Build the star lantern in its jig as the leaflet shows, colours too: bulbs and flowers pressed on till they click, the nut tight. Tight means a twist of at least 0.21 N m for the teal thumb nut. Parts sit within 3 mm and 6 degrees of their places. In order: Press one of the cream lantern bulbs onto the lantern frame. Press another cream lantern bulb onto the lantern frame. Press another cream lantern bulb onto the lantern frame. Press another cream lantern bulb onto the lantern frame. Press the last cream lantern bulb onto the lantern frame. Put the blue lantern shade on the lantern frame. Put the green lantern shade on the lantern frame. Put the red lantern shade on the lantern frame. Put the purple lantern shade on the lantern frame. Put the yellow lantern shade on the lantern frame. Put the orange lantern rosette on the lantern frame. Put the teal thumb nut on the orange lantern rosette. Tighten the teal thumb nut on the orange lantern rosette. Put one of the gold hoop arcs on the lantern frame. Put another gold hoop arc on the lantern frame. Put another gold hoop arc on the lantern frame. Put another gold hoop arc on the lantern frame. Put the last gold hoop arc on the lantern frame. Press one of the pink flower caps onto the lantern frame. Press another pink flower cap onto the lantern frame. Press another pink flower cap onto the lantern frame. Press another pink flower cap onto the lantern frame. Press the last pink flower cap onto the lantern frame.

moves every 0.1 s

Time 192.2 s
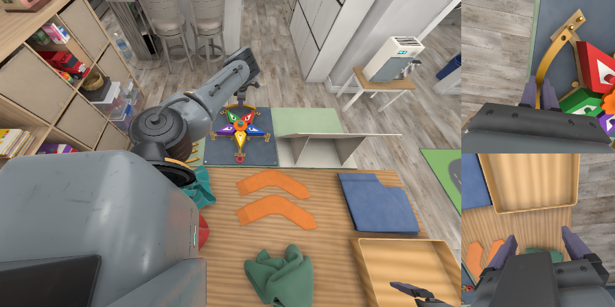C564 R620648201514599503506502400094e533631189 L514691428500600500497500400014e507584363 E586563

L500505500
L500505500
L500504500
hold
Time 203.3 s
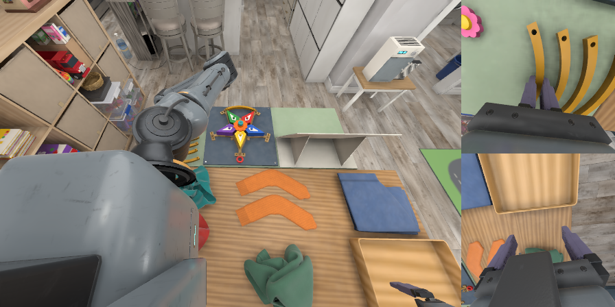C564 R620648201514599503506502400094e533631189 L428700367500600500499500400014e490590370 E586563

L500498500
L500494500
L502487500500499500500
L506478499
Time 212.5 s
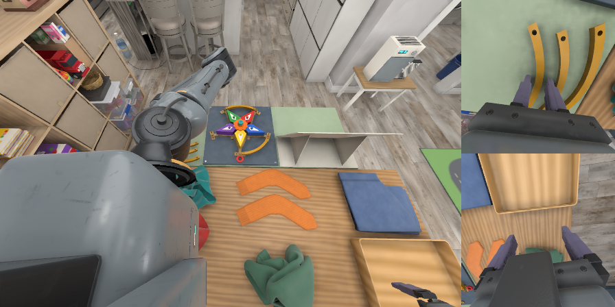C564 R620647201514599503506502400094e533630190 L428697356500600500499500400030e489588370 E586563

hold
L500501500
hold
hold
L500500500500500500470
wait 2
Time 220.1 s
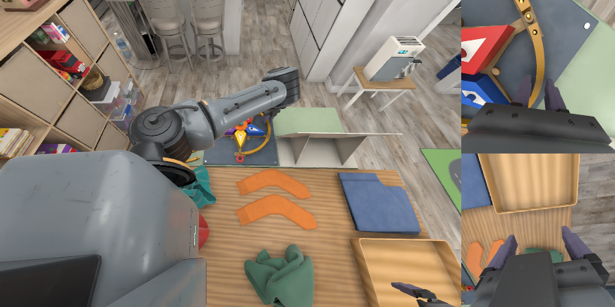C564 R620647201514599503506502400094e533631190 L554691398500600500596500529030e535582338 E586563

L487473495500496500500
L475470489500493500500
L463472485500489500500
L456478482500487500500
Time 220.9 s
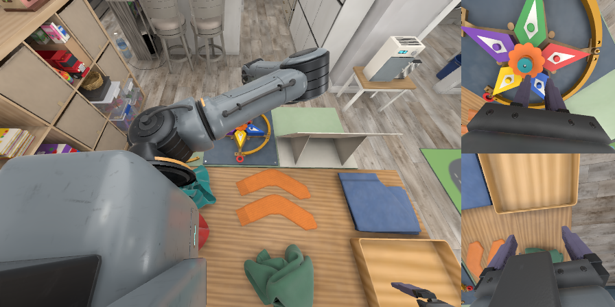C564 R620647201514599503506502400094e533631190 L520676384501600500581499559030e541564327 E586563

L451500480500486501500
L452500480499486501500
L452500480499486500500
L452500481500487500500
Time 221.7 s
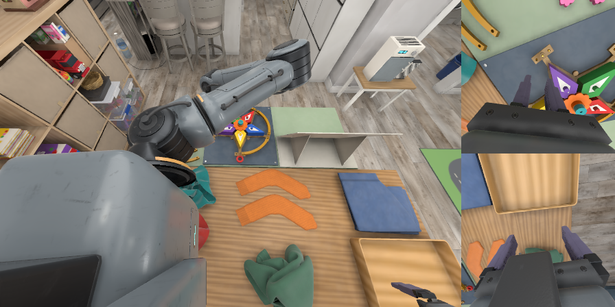C564 R620647201514599503506502400094e533631190 L478677366500600500549500587030e535566338 E586563

L452510480500486500500e471508537
L452513480499487500500
L452513480499487500500
L452513480500486500500
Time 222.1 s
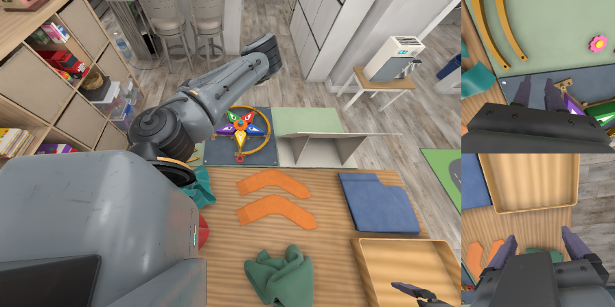C564 R620647201514599503506502400094e533631190 L457682357501600500530500595030e520571355 E586563

L453513481500486500500
L452513480500486500500
L453513481500487501500
L457512483500488501500
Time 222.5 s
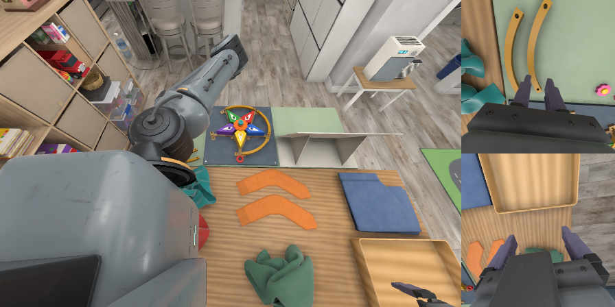C564 R620647201514599503506502400094e533631190 L439687350500600500512500599030e498578368 E586563

L465510486500490500500
L478507491500493500500
L489503495
hold
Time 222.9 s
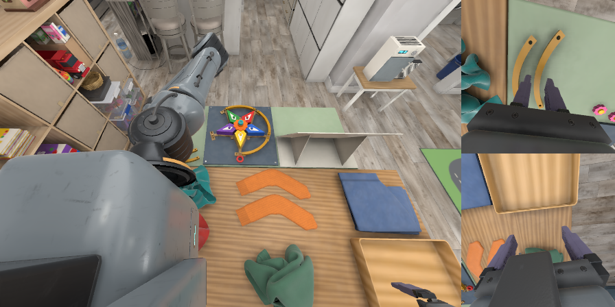C564 R620647201514599503506502400094e533631190 L428691345500600500501500600030e482580373 E586563

hold
L500500500
hold
L500503500
L499508500500499500500e490497502
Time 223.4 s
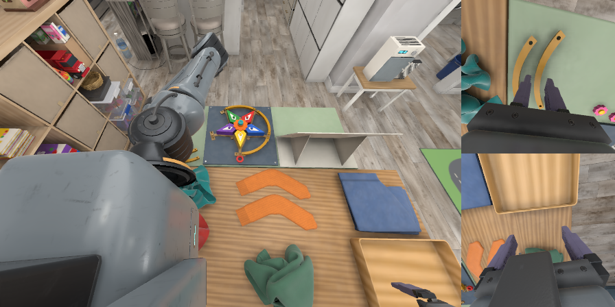C564 R620647201514599503506502400094e533631190 L428691345500600500501500600030e482580373 E586563

L499512500e485495503
L500514500e483493504
L501513500e482494502
L500511500e485496502
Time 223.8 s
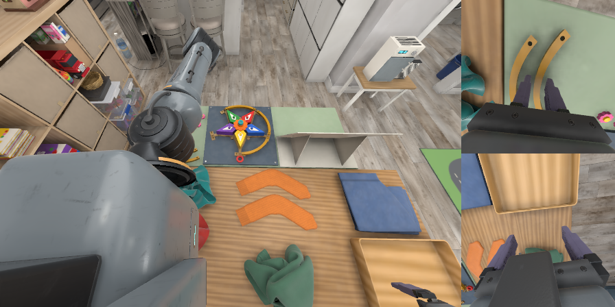C564 R620647201514599503506502400094e533630190 L428697345500600500501500600030e474577375 E586563

L500507500
L500503500
hold
hold
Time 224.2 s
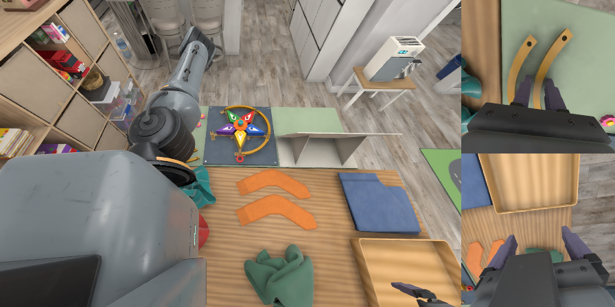C564 R620647201514599503506502400094e533631190 L428699345500600500501500600030e472577375 E586563

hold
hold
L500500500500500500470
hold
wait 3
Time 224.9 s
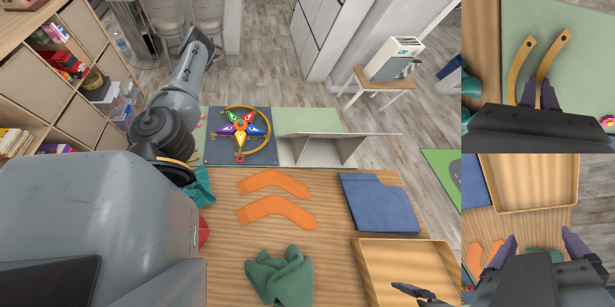C564 R620647201514599503506502400094e533631190 L428699345500600500501500600014e472577375 E586563

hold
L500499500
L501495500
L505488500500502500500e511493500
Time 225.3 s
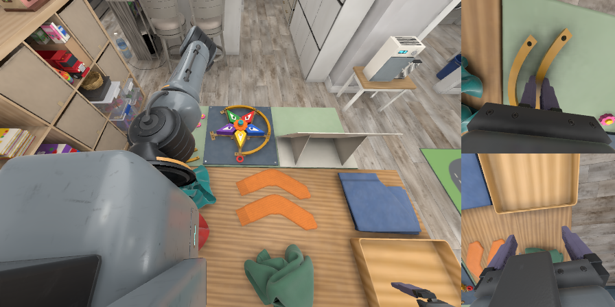C564 R620647201514599503506502400094e533631190 L428698345500600500501500600014e473577375 E586563

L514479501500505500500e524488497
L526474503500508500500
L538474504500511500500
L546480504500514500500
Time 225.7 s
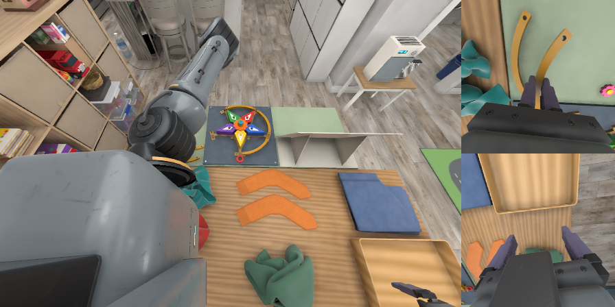C564 R620647201514599503506502400094e533630190 L441686346500600500515500599015e490570371 E586563

L549490505500515500500
L549498505500515499500
L549501505500515500500
L549502505500515500500e544487468
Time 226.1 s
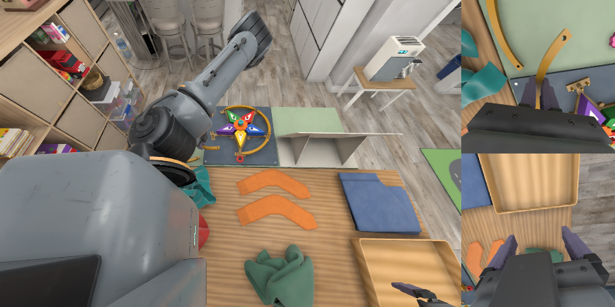C564 R620647201514599503506502400094e533630190 L463685349500600500538500593014e512562360 E586563

L550504505500515500500e545493463
L547505504500515500500e538494464
L543505504500514500500e529493468
L536504504500511500500
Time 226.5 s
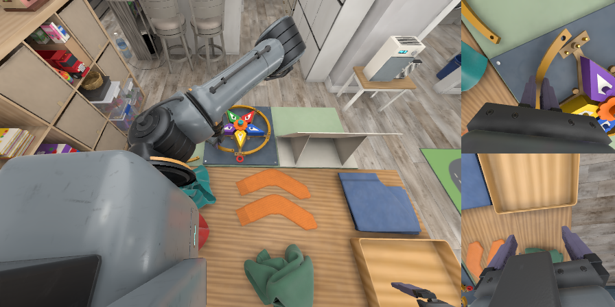C564 R620647201514599503506502400094e533630190 L482687351500600500557500582014e528559345 E586563

L523503503500507500500
L512503502
L503503501500501500500
hold
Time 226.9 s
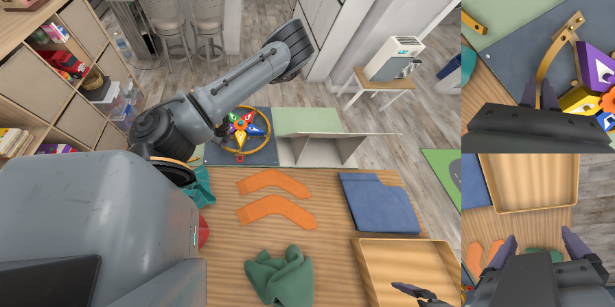C564 R620647201514599503506502400094e533630190 L487688351500600500560500580014e532558341 E586563

L500500500
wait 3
L500501500
L500503500500501500500
L499505501
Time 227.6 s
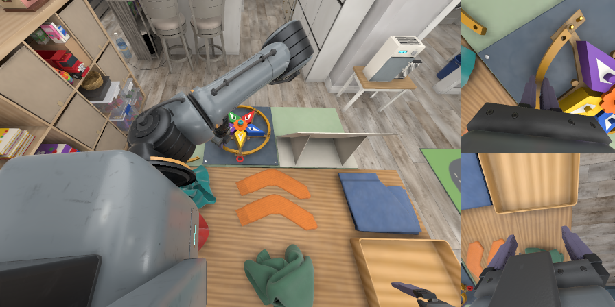C564 R620647201514599503506502400094e533630190 L487689351500600500561500579014e532559341 E586563

L499505501500501500500
L499505501
L500505500
L500506500
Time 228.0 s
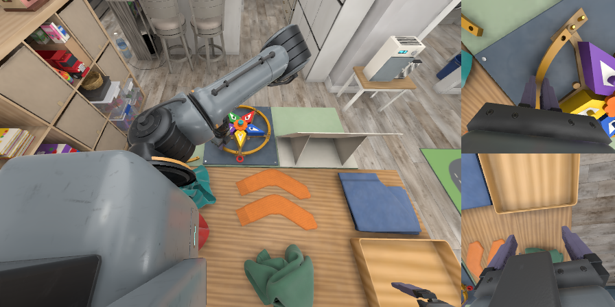C564 R620647201514599503506502400094e533630190 L487692352500600500562500579014e531561342 E586563

L500506500
L500505500
L500505500
L500504500
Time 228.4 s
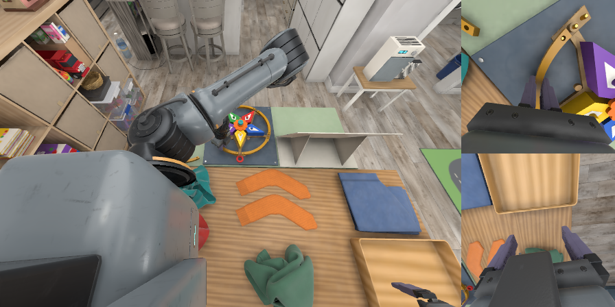C564 R620647201514599503506502400094e533630190 L487693352500600500562500579014e531563343 E586563

L500500500
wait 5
L500500500500500500516
hold
hold
hold
hold
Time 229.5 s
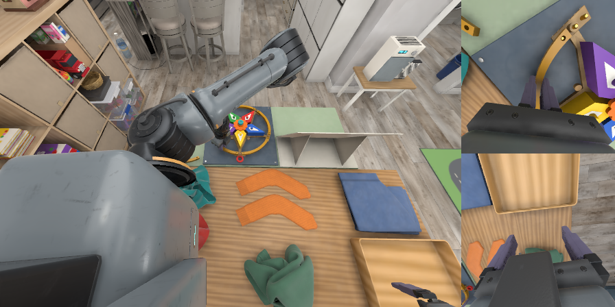C564 R620647201514599503506502400094e533630190 L487693352500600500561500579014e531563343 E586563

hold
hold
hold
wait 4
L500499500
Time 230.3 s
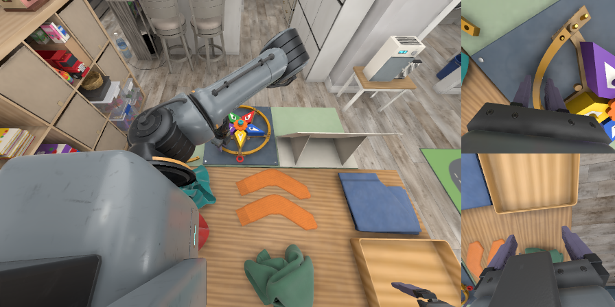C564 R620647201514599503506502400094e533630190 L487693352500600500561500579030e531563343 E586563

L500495500
L499488499
L496477498500499500500
L489468497500496500500
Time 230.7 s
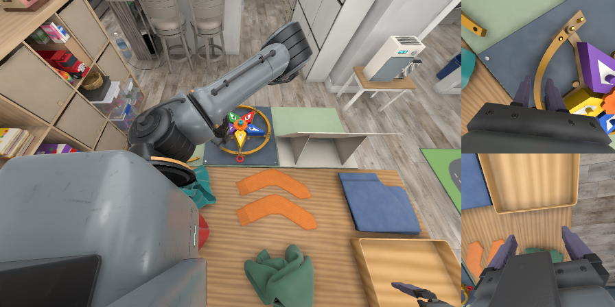C564 R620647201514599503506502400094e533630190 L486688351500600500561500579030e531558341 E586563

L476465492500492500500
L463468488500488500500
L454477484499485500500
L451488483499484500500
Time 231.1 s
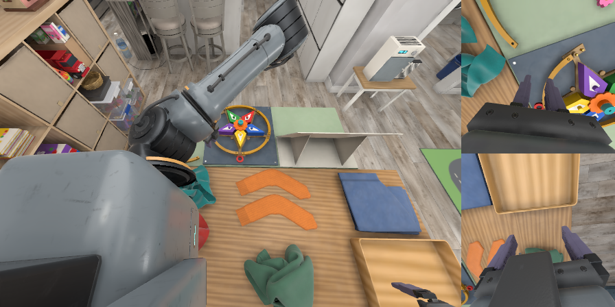C564 R620647201514599503506502400094e533630190 L472674346500600500547500588030e524551347 E586563

L449497483500483500500
L449504482500483500500e455529542
L449509482500483500500e448533540
L450512483500484500500e438530536
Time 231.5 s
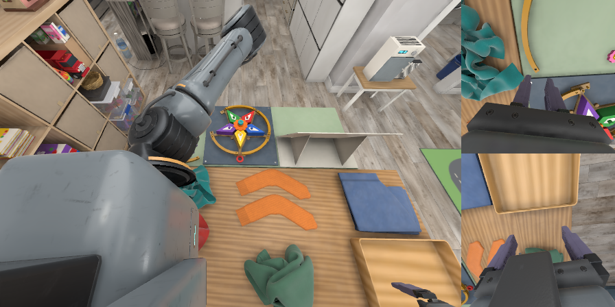C564 R620647201514599503506502400094e533630190 L450675339500600500523500597030e504562365 E586563

L454514485500485500500
L461514486500487500500
L474514491500491500500
L487515495500495500500
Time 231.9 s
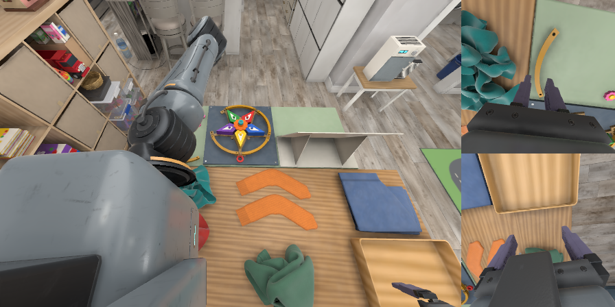C563 R618643202514599503504502400094e531627192 L433678337500600500505500600030e481567377 E586563

L496515499
L499515500
L500514500
L500512500
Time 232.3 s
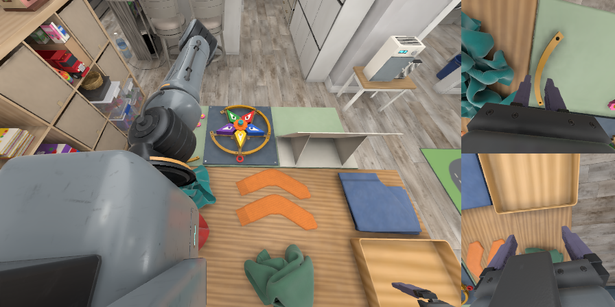C563 R618643202514599503504502400094e531627192 L432684337500600500504500600030e474569378 E586563

L500508500
L501505500
hold
hold
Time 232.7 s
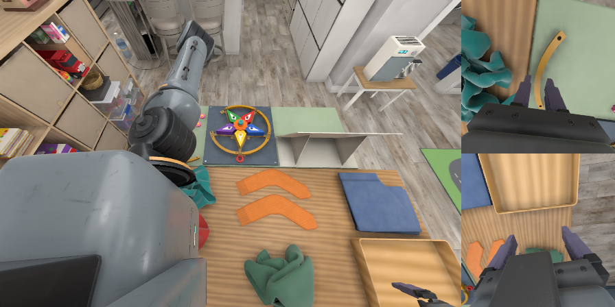C563 R618643202514599503504502400094e531627192 L432687337500600500504500600030e473570378 E586563

Re498496498 L500500500e494496500
L500505500
L500511500
L500514500
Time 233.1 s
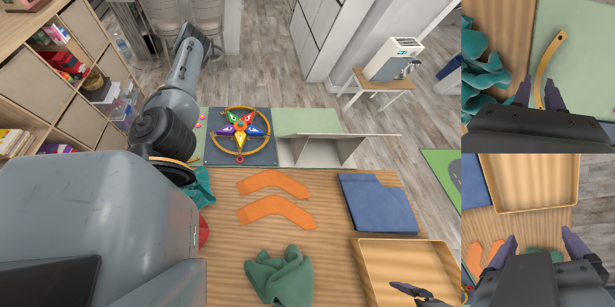C564 R620649201514599503506502400094e533631189 L432695332500600500502500600030e468575375 E586563

L499514500
L500512500
L500508500
L500504500
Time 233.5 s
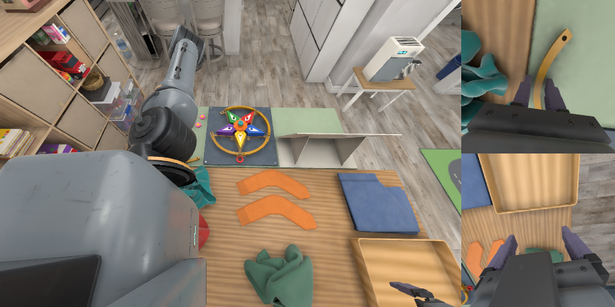C564 R620648201514599503506502400094e533631189 L432700332500600500502500600030e464576375 E586563

hold
hold
L500500500500500500470
hold
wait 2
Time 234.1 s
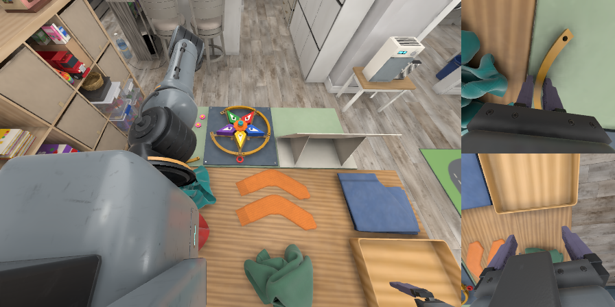C564 R620648201514599503506502400094e533631189 L432700332500600500502500600015e464576375 E586563

hold
hold
L500499500
L500496500
L500491500
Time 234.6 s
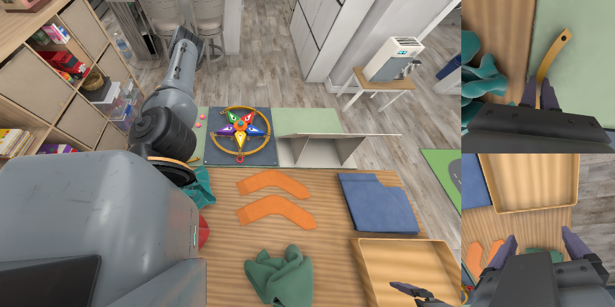C564 R620648201514599503506502400094e533631189 L432700332500600500502500600014e464576375 E586563

L500482500
L500475501
L500471501
L500471500
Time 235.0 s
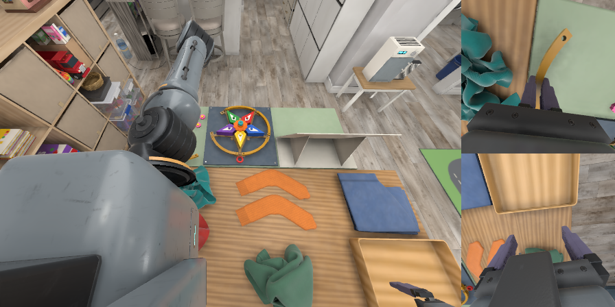C564 R620648201514599503506502400094e533631189 L432689333500600500502500600014e473573375 E586563

L502476503500503500500
L505482508500507500500
L512490518500515500500
L518497529500523499500
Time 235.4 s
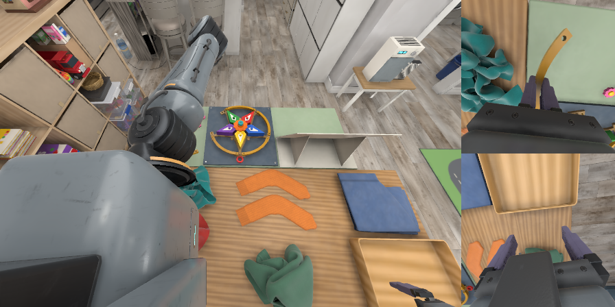C564 R620648201514599503506502400094e533631189 L434681337500600500514500599014e484569373 E586563

L522500536500528499500
L524500539500531500500e543493484
L525500540500533501500e541493482
L525500541501533500500
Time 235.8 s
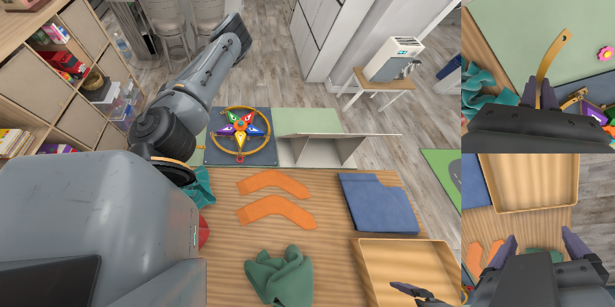C564 R620648201514599503506502400094e533631189 L444681353500600499557501582014e501565367 E586563

L525500542501532500500
L524500541500532500500
L525501540500533500500
L525502540501533500500
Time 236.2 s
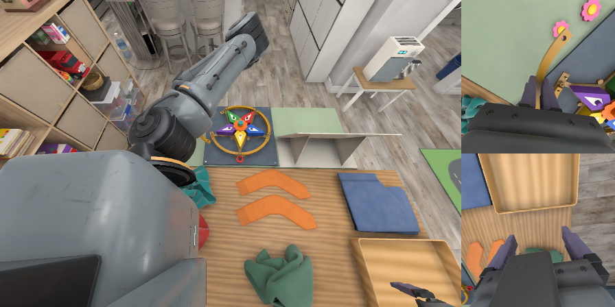C564 R620648201514599503506502400094e533631189 L455681371500600500590500544014e511563361 E586563

L524505541501533500500
L525507541500532500500
L524508540500532500500
L523509538500531500500
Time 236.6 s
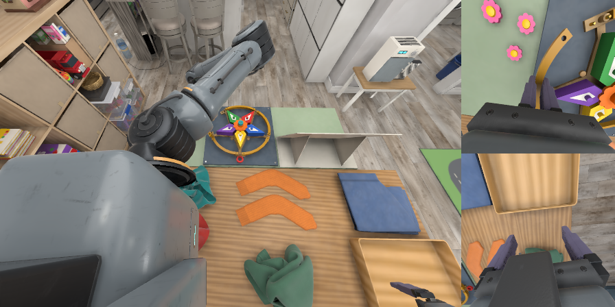C564 R620648201514599503506502400094e533631189 L466683389500600500600500496014e514567359 E586563

L519509531500525500500
L514509523501518500500
L508509512501510499500
L502507504
